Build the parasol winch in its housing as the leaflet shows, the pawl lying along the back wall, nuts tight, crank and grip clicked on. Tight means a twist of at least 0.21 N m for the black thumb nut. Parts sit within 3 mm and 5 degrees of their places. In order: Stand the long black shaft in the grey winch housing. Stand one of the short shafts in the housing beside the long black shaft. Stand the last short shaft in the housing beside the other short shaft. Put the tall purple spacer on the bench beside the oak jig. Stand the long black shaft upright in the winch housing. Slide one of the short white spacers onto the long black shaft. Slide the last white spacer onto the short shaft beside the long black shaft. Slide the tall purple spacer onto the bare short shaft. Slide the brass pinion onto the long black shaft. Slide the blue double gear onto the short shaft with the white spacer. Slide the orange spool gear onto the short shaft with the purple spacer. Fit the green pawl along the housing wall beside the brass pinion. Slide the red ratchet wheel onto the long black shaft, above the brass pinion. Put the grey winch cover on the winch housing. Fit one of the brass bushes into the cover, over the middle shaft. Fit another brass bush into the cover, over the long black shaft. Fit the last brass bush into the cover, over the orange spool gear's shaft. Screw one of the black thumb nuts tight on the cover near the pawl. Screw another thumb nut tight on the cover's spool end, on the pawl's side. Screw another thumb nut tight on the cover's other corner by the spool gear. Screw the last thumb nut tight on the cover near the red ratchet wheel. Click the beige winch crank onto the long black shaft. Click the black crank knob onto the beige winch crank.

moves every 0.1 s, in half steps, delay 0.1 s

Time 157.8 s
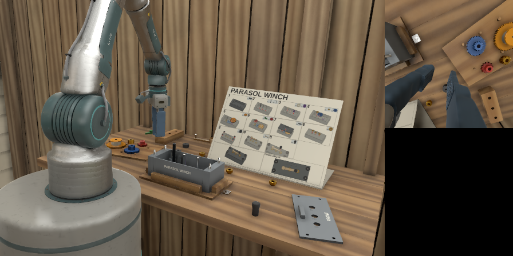C516 R467595563500600499467501594033e448464498

R427520585501498502500
R428520583501498502500
R430520582
R435518573504498502500
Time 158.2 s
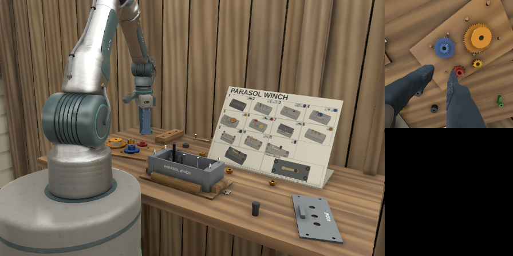C516 R452599581501600499466502594033e442472511

R443516564503496503500
R461510544
R477506526
R489502509503500500500
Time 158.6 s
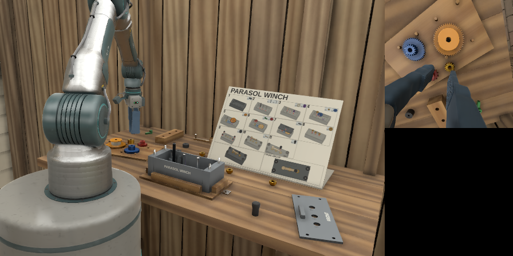C516 R440603595500600499464501593033e437479520

R496500501
hold
hold
hold
R500496497
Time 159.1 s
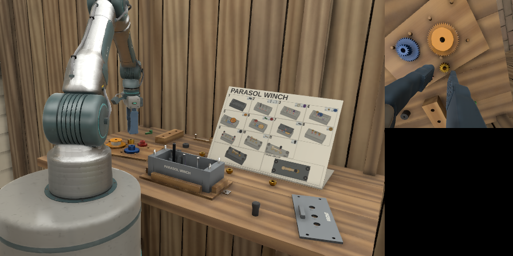C516 R439604597500600500464500593033e436480521

hold
R502494496
hold
hold
R500498497
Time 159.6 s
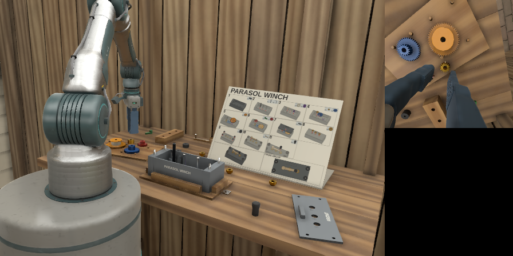C516 R439603597500600500464500593033e436480521

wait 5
R496508498
R490522498
R490536498
R492542496
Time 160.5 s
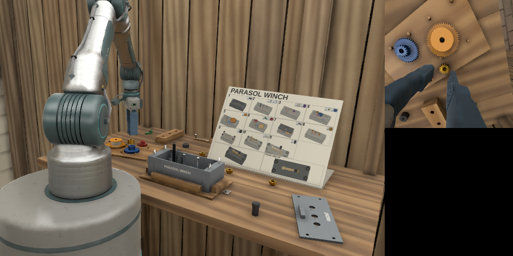C516 R438606597500600500464500593033e436481522

R496536495
R497522497
R500508497
hold
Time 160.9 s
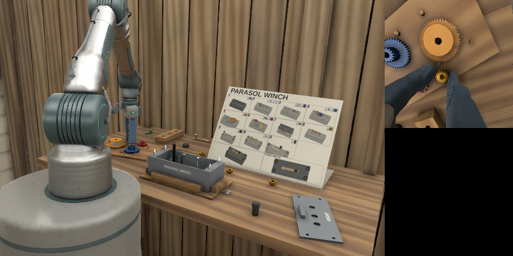C516 R437614596500600500464500593033e436485526

hold
R499498498500500500485
hold
hold
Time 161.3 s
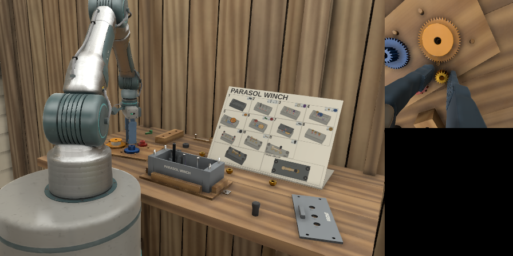C516 R437614597500600500464500593033e436485526

hold
hold
hold
R500496497500500500495
hold
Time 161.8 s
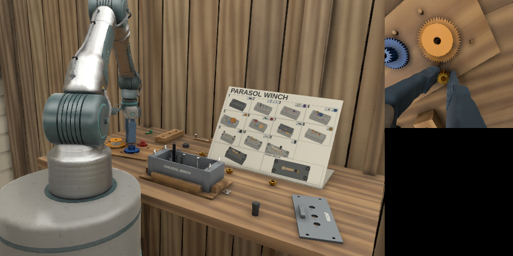C516 R437614597500600500464500593022e435485526

hold
R502482496
R504466492
R517450473
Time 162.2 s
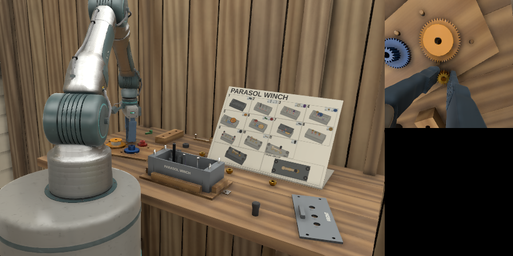C516 R437612596500600500464500593021e436485525

R531446452
R546452432
R553466419
R558472415
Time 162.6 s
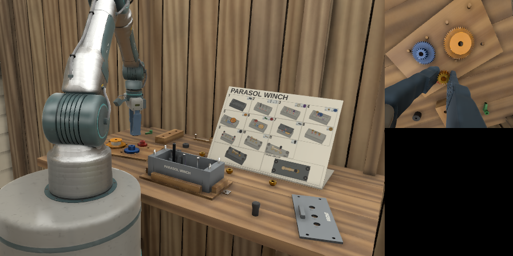C516 R445603585500600500464500593021e438475516

R559472414499502498500
R558472412
R558474412
R559474414
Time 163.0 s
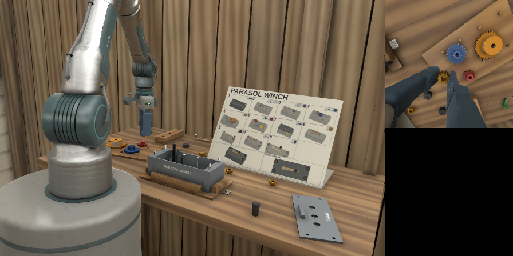C516 R457597567500600501465499594021e444466502

R559472414
R558472412
R558472412
R558472412
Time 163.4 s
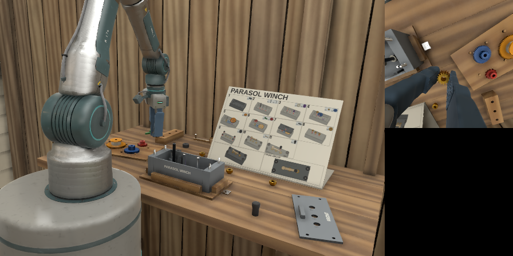C516 R470592549500600501465499594021e447459488

R559474414
R559474414
R558474415
R551476423499502498500
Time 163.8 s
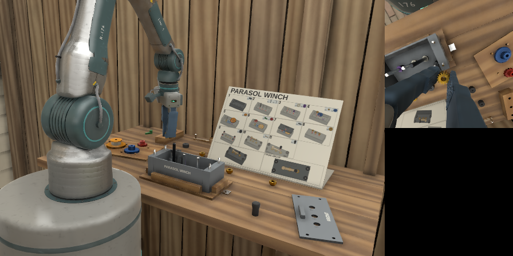C516 R482586531499600501465499594021e448454475

R543478435
R531484455
R519490472
R508494488
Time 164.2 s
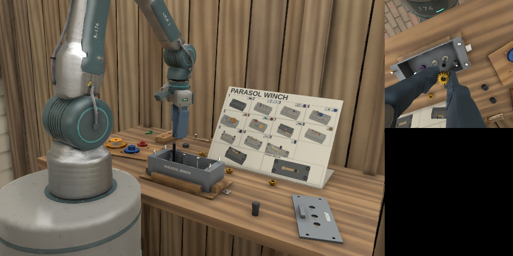C516 R490583519500600501466499594021e447452466

R502496496
hold
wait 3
R497500500
hold
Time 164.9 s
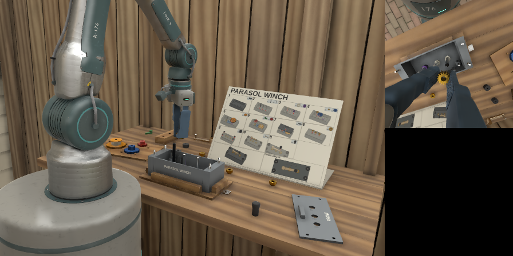C516 R491582518500600500466500594021e447452465

hold
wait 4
R491500495
R481504492
R477510490
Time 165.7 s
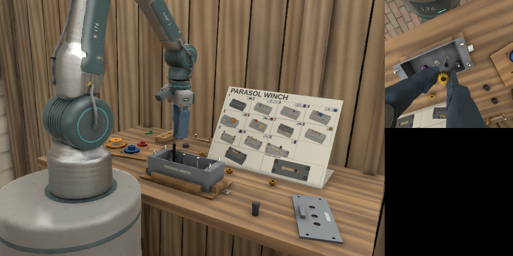C516 R490583518500600500466500594021e447452465

R478514492
R487514493
R495514497
R499514498
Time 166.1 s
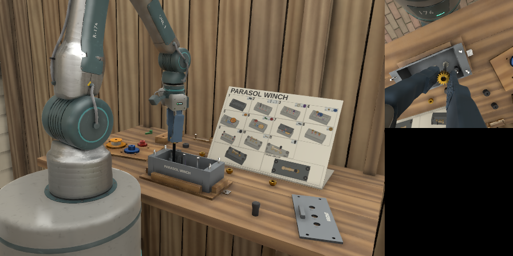C516 R486586517500600500466500594021e446452465

R499512498
R497506497
hold
hold
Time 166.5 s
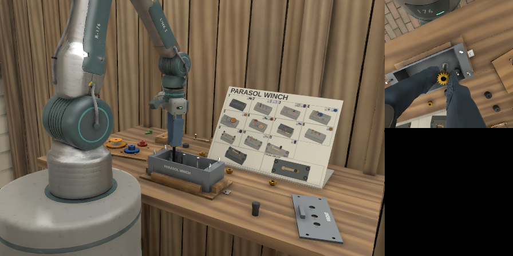C516 R486589517500600500466500594021e448453467

hold
R500510497
R500524497
R499542498
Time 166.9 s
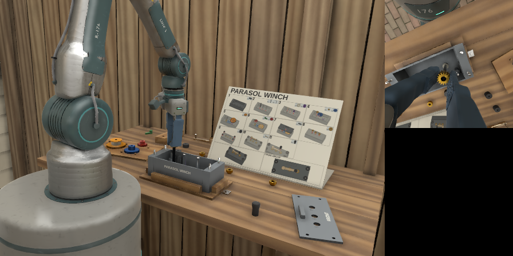C516 R486590516500600500466500594021e448453467

R500554500
R500558500
R499554498
R497538497
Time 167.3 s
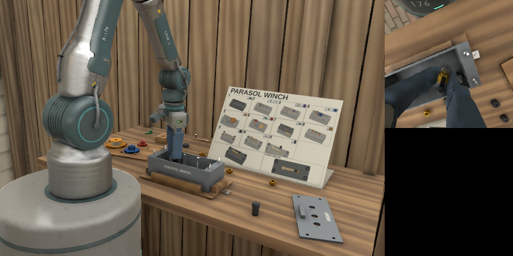C516 R487601517500600500466500594021e455456476

R497522497500500500510
R499508498500500500505
hold
hold
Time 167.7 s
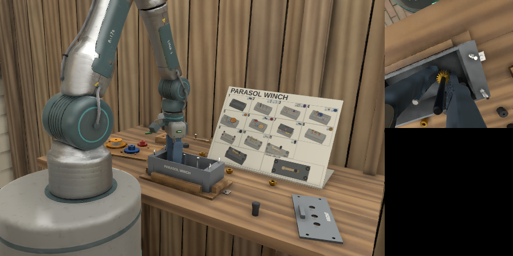C516 R486607516500600500466500594031e459459481

R499498498
hold
hold
hold
R497482500
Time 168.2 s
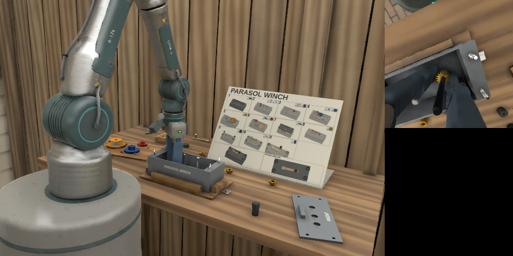C516 R486607516500600500466500594027e459459481

R498460501
R498432501
R499414498
R496408501
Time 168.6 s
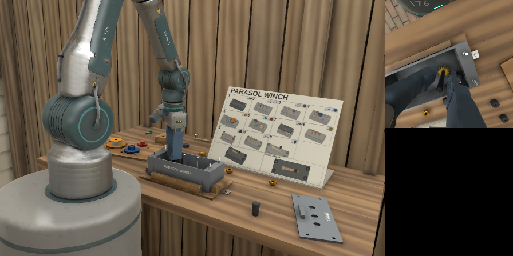C516 R486597517500600500466500594027e454456475

R491418508500502500506
R477450532501508502500
R460484555501512502500
R446512574503516503500
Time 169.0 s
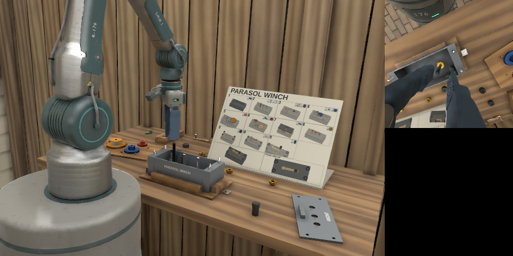C516 R483583521500600501469499595033e445452464

R438526583504518502500
R435532585507518502500
R434534587507518502500
R434534584507520502500
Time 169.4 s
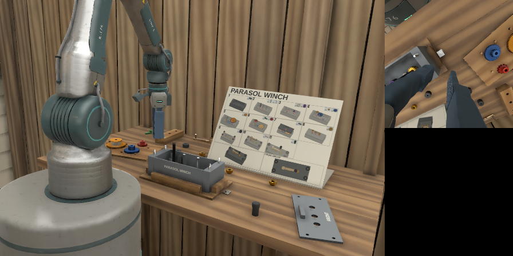C516 R470589539500600503482497598033e445454475

R435532585507520502500
R435532585507520502500
R437532584507518502500
R442528578507516502500
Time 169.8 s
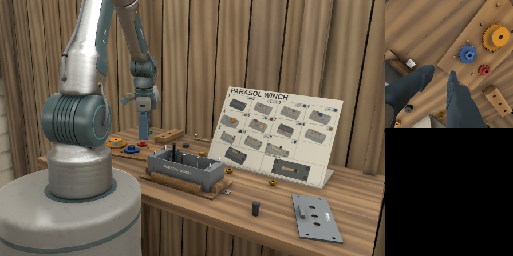C516 R456596558500600506497494600033e443459490

R450524566507514502500
R465518546506510501500
R479510528504506502500
R490502510503504500500
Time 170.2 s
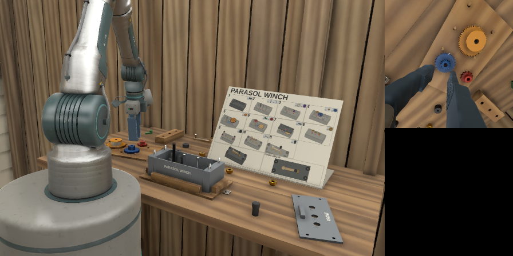C516 R447601571501600509506491599033e440465501

hold
hold
hold
hold
hold
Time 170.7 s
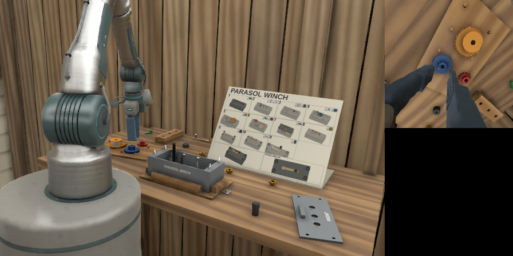C516 R447602572501599510507490599033e439465502

R500498497
R502498496
hold
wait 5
R496506498501510502500
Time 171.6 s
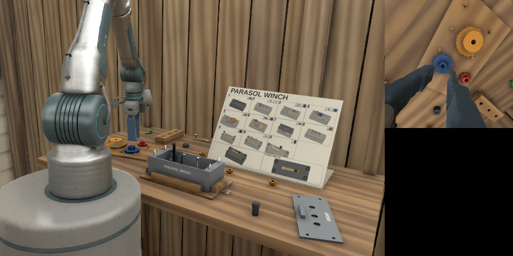C516 R447602572501599510507490599033e439465502

R493516498501518502500
R490530498500522500500
R492538499500522500500
R496536498500514500500
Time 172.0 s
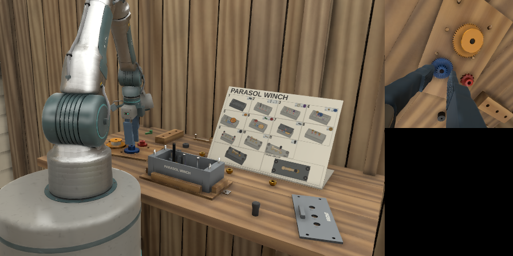C516 R445607572502599510520490597033e439467505

R497524497
R499510496
hold
R500498497
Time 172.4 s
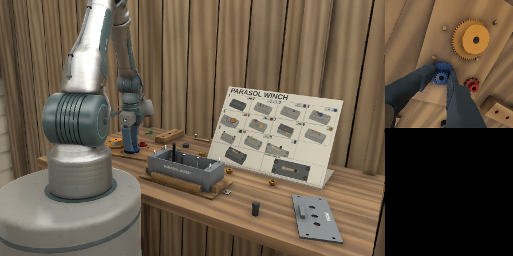C516 R445612572502599510524490597033e439470509

R500498497500500500485
hold
hold
hold
hold
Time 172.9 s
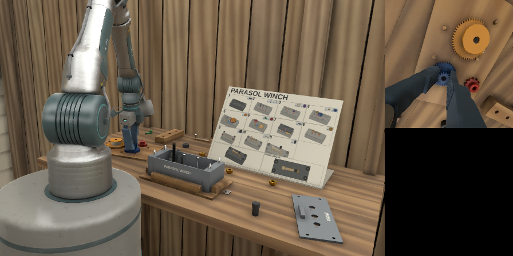C516 R445612572502599510524490597022e439470509

R500498497500500500495
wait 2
R500484497
R505470493
R528464480500502500500
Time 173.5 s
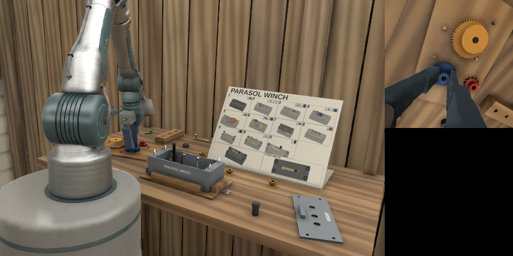C516 R445610572502599510524490597021e439470509

R551468464500504500500
R571464451500506500500
R582462442500506500500
R589460439499506498500
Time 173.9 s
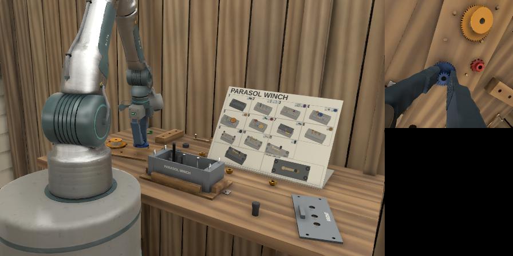C516 R457603564502599510527490596021e443464500

R589460439499506498500
R587462435499506498500
R584464430499506498500
R582468424499508498500
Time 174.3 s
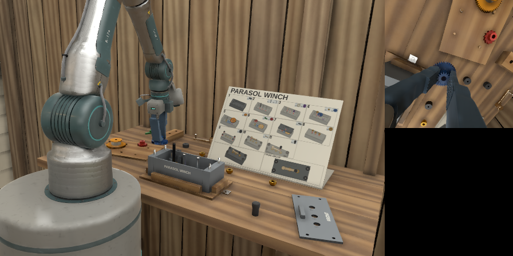C516 R476595551502599510531489594021e449459488

R579470419499508498500
R572474414497510497500
R565478409497510497500
R560484403499510498500
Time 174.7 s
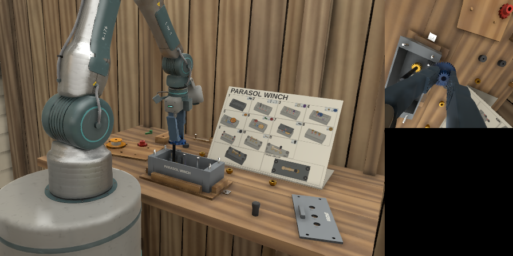C516 R492589533503599510537489592021e452455476

R555488402499512498500
R547490408497512497500
R536494417496510498500
R524496440497506500500
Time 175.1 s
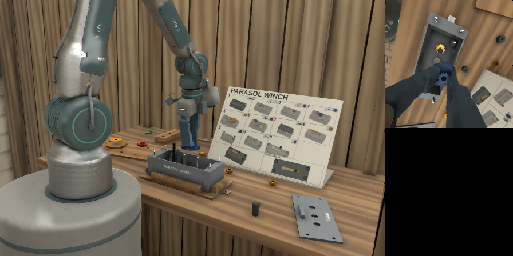C516 R503587514504599510544489589021e451453465

R514498463499504498500
R505498483
R501498494
hold
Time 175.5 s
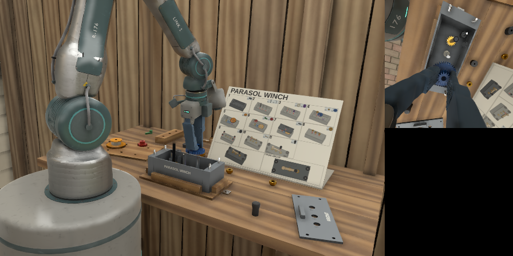C516 R506587507505599510547489588021e451452462

hold
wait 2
R497498500
R496498501
hold
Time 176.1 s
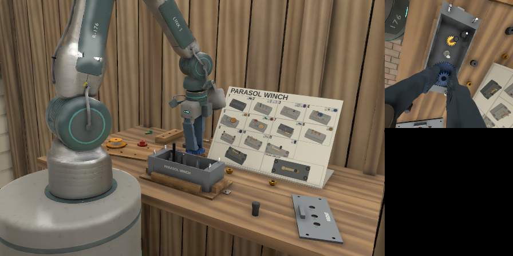C516 R506587507505599509547489588021e451452462

hold
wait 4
R485500507
R471502515
R462504520
